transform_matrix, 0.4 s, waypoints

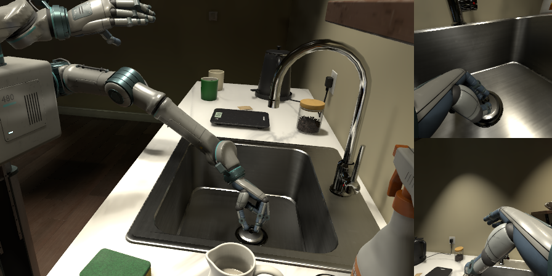R 452 46 1276, 35 84 -42, 77 0 64, 93, tips 15 -10 122, 21 103 119, 4 105 123, -13 105 119, -28 101 98. L 767 97 771, 10 -51 -85, -99 -15 -2, 14, tips 15 -32 122, 24 -61 122, 6 -61 123, -8 -28 65, -17 -30 57. Camera 862 -611 1335, -29 87 -40, 94 33 4
right matrix: -0.532 0.772 0.348 0.452 0.544 -0.004 0.839 0.046 0.649 0.636 -0.418 1.276; gripper: 0.093; thumb: 0.015 -0.010 0.122; index: 0.021 0.103 0.119; middle: 0.004 0.105 0.123; ring: -0.013 0.105 0.119; little: -0.028 0.101 0.098
left matrix: 0.119 -0.988 0.100 0.767 -0.844 -0.153 -0.513 0.097 0.523 -0.023 -0.852 0.771; gripper: 0.014; thumb: 0.015 -0.032 0.122; index: 0.024 -0.061 0.122; middle: 0.006 -0.061 0.123; ring: -0.008 -0.028 0.065; little: -0.017 -0.030 0.057

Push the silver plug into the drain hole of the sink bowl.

right matrix: -0.532 0.772 0.348 0.452 0.544 -0.003 0.839 0.047 0.649 0.636 -0.418 1.276
left matrix: 0.119 -0.988 0.101 0.768 -0.844 -0.155 -0.514 0.098 0.523 -0.024 -0.852 0.748; gripper: 0.000; thumb: 0.015 -0.043 0.119; index: 0.023 -0.056 0.121; middle: 0.006 -0.056 0.120; ring: -0.008 -0.029 0.064; little: -0.016 -0.031 0.058
